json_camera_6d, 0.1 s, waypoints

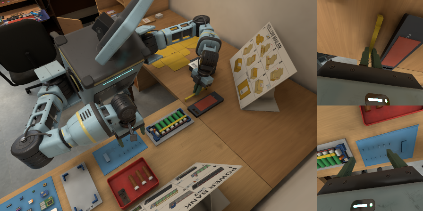R -112 138 826, 4 64 77, -82 46 -34, 92. L 205 -74 1060, -17 73 67, 57 62 -54, 9. Base. Camera 802, -4 -64 -77
{"right": {"position": [-0.112, 0.138, 0.826], "rotation": [0.567, 0.617, -0.546, -0.822, 0.457, -0.338], "gripper": 0.092}, "left": {"position": [0.205, -0.074, 1.060], "rotation": [0.805, -0.288, 0.519, 0.569, 0.624, -0.536], "gripper": 0.009}, "base": [0.000, 0.000, 0.000]}

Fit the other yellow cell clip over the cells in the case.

{"right": {"position": [-0.112, 0.138, 0.826], "rotation": [0.568, 0.621, -0.540, -0.822, 0.463, -0.331], "gripper": 0.092}, "left": {"position": [0.203, -0.079, 1.050], "rotation": [0.803, -0.287, 0.522, 0.570, 0.625, -0.533], "gripper": 0.007}, "base": [0.000, 0.000, 0.000]}
